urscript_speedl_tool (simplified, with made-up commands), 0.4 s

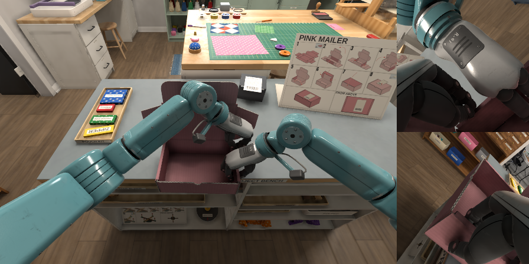R 111 490 260, 0 100 1, -100 0 5, 3, tips 17 37 123, 23 55 125, 5 56 125. L 116 438 330, 7 100 6, -100 7 1, 0, tips 15 -43 123, 23 -50 125, 4 -50 124. Base. Head 0 48. Camera 1330, 0 74 67, 100 0 0

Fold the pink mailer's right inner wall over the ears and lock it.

right: speedl(in_tool([0.000, 0.000, 0.003, 0.08, 0.00, 0.00]), a=5)
right: rq_move(255)
right: set_thumb([0.000, 0.000, 0.000])
right: set_index([0.000, 0.000, 0.000])
right: set_middle([0.000, 0.000, 0.000])
left: speedl(in_tool([0.000, 0.009, 0.021, 0.00, 0.00, -0.02]), a=5)
left: rq_move(255)
left: set_thumb([-0.001, 0.016, 0.006])
left: set_index([0.001, -0.008, 0.005])
left: set_middle([0.000, -0.007, 0.002])
set_base([0.000, 0.000, 0.000])
set_head([0.00, 0.00])
